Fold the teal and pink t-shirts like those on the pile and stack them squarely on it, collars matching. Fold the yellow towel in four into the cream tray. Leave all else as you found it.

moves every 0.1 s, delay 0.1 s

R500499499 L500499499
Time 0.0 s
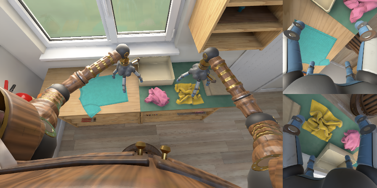C562 R602701381500600500401500515195t500390679i609500679m500609679r391500679e634636281 L477703390500600500599500485196t500610679i610500679m500390679r390500679e400638320

B501503501
B502509503
R498499499 L498500499 B504519506
B505528510
B507537513
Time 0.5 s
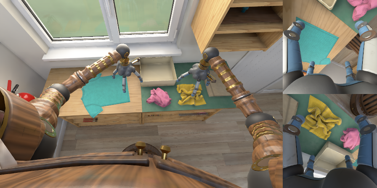C562 R601702382499600500401499516195t500390679i609500679m500609679r391500679e633636281 L476703391499600500599501485196t500610679i610500679m500390679r390500679e399638320

B509545515
B510551517
B510555519
B511559520
B512561521
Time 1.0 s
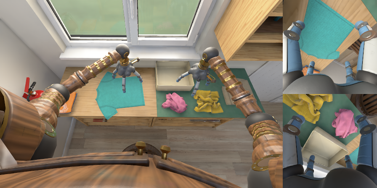C562 R602701381500600500401500515195t500390679i609500679m500609679r391500679e638636279 L477704390500600500599500485196t500610679i610500679m500390679r390500679e403638319

B511562521
B511562522
B511561521
B511557520
B510552518
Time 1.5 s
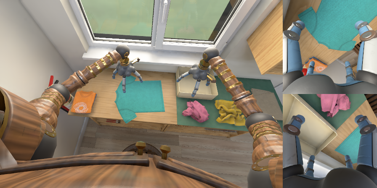C562 R602701381500600500401500515195t500390679i609500679m500609679r391500679e635636281 L477704390500600500599500485196t500610679i610500679m500390679r390500679e401638319

B509546516
B508539513
B506530510
B504522508
B502513505
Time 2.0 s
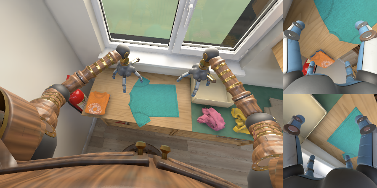C562 R603701381500600500401500515195t500390679i609500679m500609679r391500679e637636280 L478704390500600500599500485196t500610679i610500679m500390679r390500679e403638319

hold
hold
hold
hold
hold
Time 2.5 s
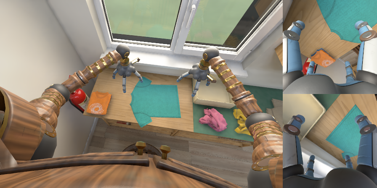C562 R602701381500600500401500516195t500390679i609500679m500609679r391500679e634636282 L477703390500600500599500485196t500610679i610500679m500390679r390500679e399638320

hold
hold
hold
hold
hold
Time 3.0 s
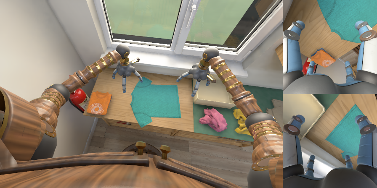C562 R602701381500600500401500515195t500390679i609500679m500609679r391500679e635636281 L477703390500600500599500485196t500610679i610500679m500390679r390500679e400638320

Li501500500r499500500
Li508500497r492500497
Li520500490r480500490
Li524500487r476500487
Li522500487r479500487
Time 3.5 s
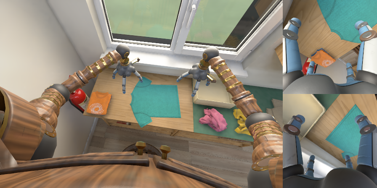C562 R602701381500600500401500515195t500390679i609500679m500609679r391500679e634636282 L477703390500600500599500485196t500610679i628500670m500390679r372500670e400638320

Li515500490r485500490
Li511500491r489500492
Lr493500494
hold
Ri501500500r499500500
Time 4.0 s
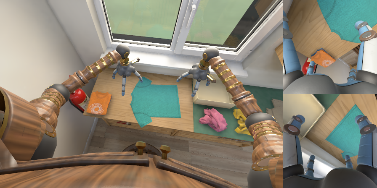C562 R602701381500600500401500515195t500390679i609500679m500609679r391500679e634636282 L477703390500600500599500485196t500610679i646500658m500390679r356500660e400638320

Ri508500497r492500497 Lr496500496
Ri521500490r479500490
Ri524500487r476500487
Ri522500487r478500487
Ri516500489r484500489
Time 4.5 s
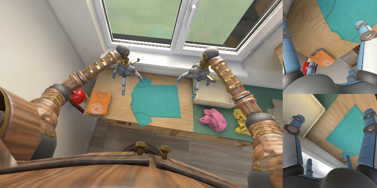C562 R602701381500600500401500515195t500390679i632500668m500609679r368500668e634636282 L477703390500600500599500485196t500610679i646500657m500390679r357500660e400638320

Ri511500491r489500491
hold
hold
R499501497t500504500m500496500 L500501496500504500500t500496500m500504500r497500497
R498502495t500509500m500491500 L502502493500508500500t500490500m500510500
R497504493t500512500m500489500 L503504491500511500500t500488500m500512500
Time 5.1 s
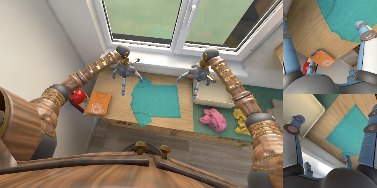C562 R602702381500600500401500515195t500392679i643500660m500608679r357500660e634636281 L477704390500600500598500482196t500608679i646500657m500392679r357500660e400638319

R496505492500499500500t500510500m500489500 L504505488500513500500t500490500m500511500r497500497
R495506490t500507500m500489500 L505506486500516500500t500493500m500511500
R495507490t500505500m500489500 L505507486500518500500t500495500m500511500e496495503
R496507490500499500500t500505500m500489500 L505507486500518500500t500495500m500511500e496494504
R496507490t500506500m500489500 L505507485500518500500t500494500m500511500e497495503
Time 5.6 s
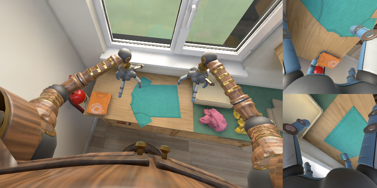C562 R600705377500600500401500515163t500407679i643500660m500590679r357500660e633639278 L480707384500600500590500456163t500593679i646500657m500411679r358500661e398637319

R495508489t500507500m500489500 L506507485500518499500t500493500m500511500
R495508489t500508500m500489500 L506507485500518500500t500492500m500511500
R496507490500499500500t500508500m500489500 L505507485500518500500t500492500m500512500
R496507490t500508500m500489500 L506507485500518500500t500492500m500512500
R495508489500499500500t500508500m500488500 L506507485499518500500t500492500m500512500e499494506
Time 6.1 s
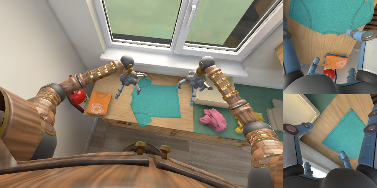C562 R598710372500600500401500513135t500418679i643500660m500573679r357500660e632642273 L483712376500600501569501427134t500581679i646500657m500428679r358500661e395635319

R495508489t500508500m500488500 L506507485499518500500t500492500m500512500e499493507
R496507490t500508500m500488500 L505507485500518500500t500492500m500512500e499494505
R496507490500499500500t500510500m500487500 L506507485500518499500t500489500m500512500e500495505
R495508489t500512500m500487500 L506507485500518499500t500488500m500513500
R495508489t500512500m500487500 L506507484500518500500t500488500m500513500
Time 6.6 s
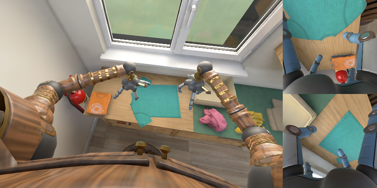C562 R596714367500600500401500512103t500432679i643500660m500555679r357500660e631646268 L487716368500600500539500408102t500567679i646500657m500446679r358500661e394632321

R495507489t500513500m500487500 L506507484500518500500t500487500m500513500
R496507489500499500500t500513499m500487499 L505507485499518500500t500487500m500513500
R496508489t500513499m500486499 L505507485499518500500t500487500m500513500
R495508489t500513500m500494500 L506507485500518500500t500487499m500506499e503493509
R495507490500499500500t500511500m500495500 L507508484500518500500t500487499m500505499e504492510
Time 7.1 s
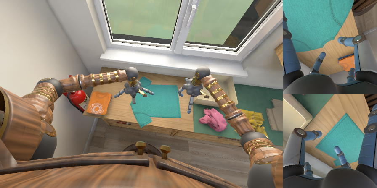C562 R593719361500600500401500510062t500453679i643500660m500534679r357500660e630649263 L490720361500600500504500400061t500546679i646500657m500466680r358500661e394630324

R495507489t500512500m500497500 L506507484500519500500t500487500
R496508489t500502499m500496498 L506507484500518500500t500499499i499500501m500506498
R495508488500499500500t500509496i500500499m500484493r500500499 L506507483500518500500t500492496i494500505m500517493r499500499
R495506487t500504500i503500497m500500501r497500497 L507506482499518499500t500498500i500500501m500499500r496500496
R494506486t500501501m500504502 L508505481499518500500t500490497i498500502m500508496r497500498
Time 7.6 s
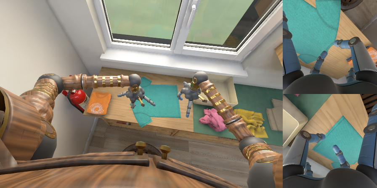C562 R590724355500600500400500509033t500470677i641500662m500522675r359500662e628652257 L494725351500600500465500406031t500530676i643500660m500479675r359500662e397627329

R494505486500499499500t500500502m500507503 L508505480500518500500t500484493i493500506m500517490r501500500
R494505486t500505498i503500497m500492496r497500497 L508505479500518500500t500501502i502500498m500494503r495500496e509494510
R495505486500499500500t500513494i499500501m500480490r501500501 L508505480500518500500t500502502i501500499m500498502r499500499e510494511
R494506486t500501500i504500496m500499500r496500496 L509505479500519500500t500509505i506500495m500485507r496500496e511496510
R494506486t500495503i505500496m500510505r495500496 L508505479500518500500t500505502m500491504e511496509
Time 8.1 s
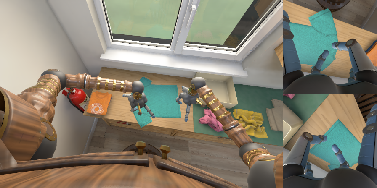C562 R587728348500600501400500507017t500478675i640500663m500515672r360500663e628654250 L499728340500600500435500424025t500524677i643500660m500480675r357500660e402624334

R494506486499499500500 L508505480500518500500e512496509
R494506486i504500496r496500496 L507506480500518500500e512496509
R494506487500499500500 L507506481499518500500r499500500
R494507488500499500500 L507507482499518500500
R495508488500499500500m500501500 L507508484500518499500
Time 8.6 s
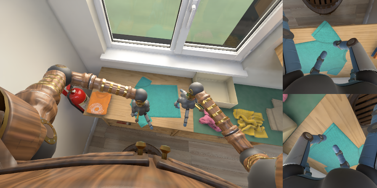C562 R584732341500600500400500506037t500471679i645500658m500528679r355500658e627655245 L504732330500600500412500452038t500529679i646500657m500471679r353500657e409622339

R496509489 L506508485500518499500
R496509490500499500500 L504509486500518500500
R496510492 L503510488500519500500
R497512493500499500500 L503511491500518500500e517494510
R498514495 L503513493500518500500
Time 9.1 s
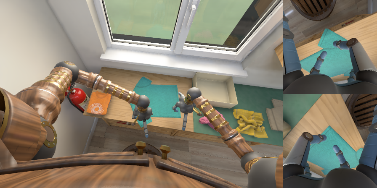C562 R582737337500600500400500504038t500471679i646500657m500529679r354500657e627655243 L506737323500600500401500483038t500529679i646500657m500471679r354500658e415621342

R498515496500499500500 L501515495500517500500
R499518498 L500519497500513500500
R499523499 L499522498500508500500
R499523499 L499522499500505500500
R499519499 L499520499500503499500
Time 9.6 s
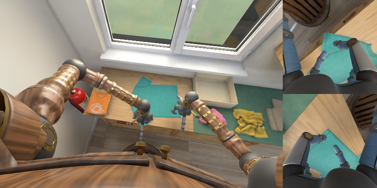C562 R582747335500600500400500503038t500471679i646500657m500529679r354500657e625656243 L507747321500600500401500510038t500529679i646500657m500471679r354500658e423621344

R499510499 L499512499
hold
R499499499 L499499499500500500500
hold
hold
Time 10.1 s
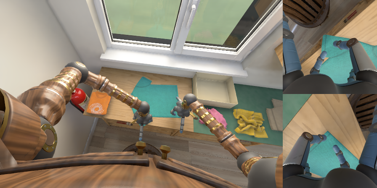C562 R582753335500600500400500503038t500471679i646500657m500529679r354500657e624657243 L507753321500600500401500513038t500529679i646500657m500471679r354500658e424624343

hold
hold
R498498499 L499499499
hold
L499499499
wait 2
R497505498 L498505495500502500500
R495510497499500500500 L496510492500504500500
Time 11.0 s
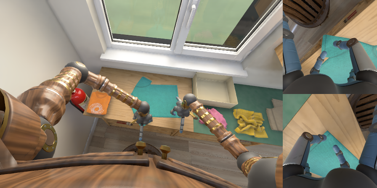C562 R582752335500600500400500503038t500471679i646500657m500529679r354500657e624657243 L507752321500600500401500513038t500529679i646500657m500471679r354500658e424624343

R496511497 L496511493
R498510498 L497510495
R499507498e494504500 L498508497
R499505499 L499505499e505501501
R499504499 L500503500
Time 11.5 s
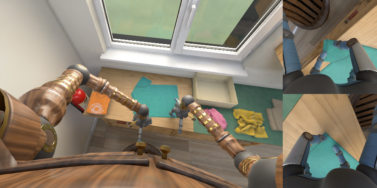C562 R580758334500600499400500503038t500471679i646500657m500529679r354500657e622658244 L506758319500600500401500516038t500529679i646500657m500471679r354500658e425626341

R499502499 L500502500
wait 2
Rt500500501
hold
Lt500500501
Rt500502500m500498500 Lt500498501m500502501
R498502499t500505500m500496500 Lt500495500m500504500
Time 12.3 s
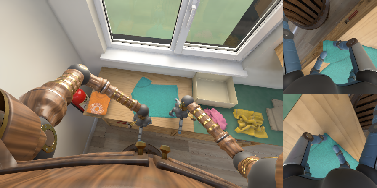C562 R580758335500600499400500503036t500472679i646500657m500528679r354500657e621658244 L506759319500600500401500516036t500528679i646500657m500472679r354500658e426626342

R496502499m500495500 L499502500t500495500m500505500
R496502499t500504500m500496500 Lt500495500m500505500
R496502499t500504500m500496500 Lt500495500m500504500
R496502499m500496501 Lt500495500m500504500
R496502499t500503501m500496501 Lt500495500m500504500
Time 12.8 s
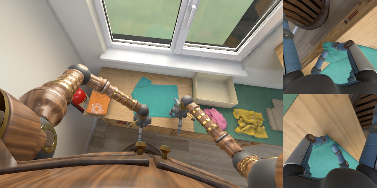C562 R579759335500600499400500503021t500481678i646500657m500521678r354500657e621659244 L506759319500600500401500516020t500519679i646500657m500480678r354500658e426626342

R496502499t500503501m500496501 Lt500496501m500503501
R496502499t500503501m500496501 Lt500496501m500503501
R496502499t500504500m500496500 Lt500495500m500504501
R497502499t500504500m500496500 Lt500495500m500504501
R497502499t500504500m500496500 Lt500495500m500505500
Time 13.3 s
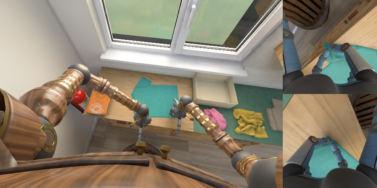C562 R577759335500600499400500503008t500487678i646500657m500514678r354500657e620659245 L506759319500600500401500516007t500512679i646500657m500486679r354500658e426626342

R496502499t500503501m500496501 Lt500495500m500505500
Rt500503501m500496501 Lt500494500m500505500
Rt500499500m500496500 L499502499t500494497i499500501m500507497
Rm500495501 Lt500483490i496500503m500522486r503500503
Rt500511494i497500503m500486491r503500503 Lt500473482i493500506m500536474r507500506
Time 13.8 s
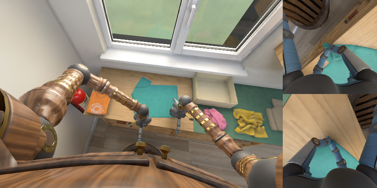C562 R576758335500600500400500503001t500488679i646500657m500508680r354500657e620659245 L506758319500600500401500516000t500508680i645500659m500489680r355500658e426626342

Rt500522488i493500506m500474481r507500506 Lt500470479i492500506m500539469r509500508
Rt500530481i492500506m500464470r508500506 Li492500506r508500506
Ri492500506m500463470r508500506 Li492500506r508500506
Ri492500506r508500506 Li492500505r506500505
Ri492500505r508500505 Li492500505
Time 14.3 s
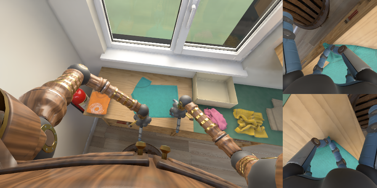C562 R576758335500600499400500503000t500490679i635500666m500509680r364500666e620659245 L506758319500600500401500516000t500508680i632500668m500489680r370500670e426626342

Ri492500505r508500505 Li492500505r501500500
Ri492500505r508500505 Li492500505r502500501
Ri492500505r508500505 Li491500505r505500503
R499502498i491500505r509500505 Lm500539470r506500504
R499499497i491500504r509500504 L499499498i495500502
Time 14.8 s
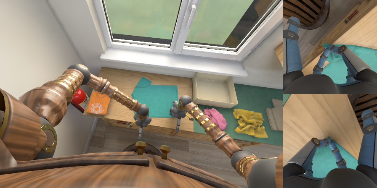C562 R576758335500600499400500503000t500490679i624500673m500509680r376500673e620659245 L506758319500600500401500516000t500508680i621500675m500489680r374500672e426626342

R499496496i493500503r507500503 L499496496i496500501r502500501
R499493494 L499493494i497500501r499500499
R499492492 L499491492r499500499
R499494490 L499494489r501500500
R499496488 L499497488r503500501
